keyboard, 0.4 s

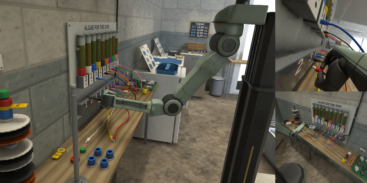R -191 527 1314, -29 78 56, 24 -50 83, 2, tips 24 40 128, 25 68 131, 8 54 76, -13 51 67. Camera 1400, 2 31 95, 100 -5 0

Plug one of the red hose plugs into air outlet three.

> a10 f1 w5 k1 q1 l5 x2
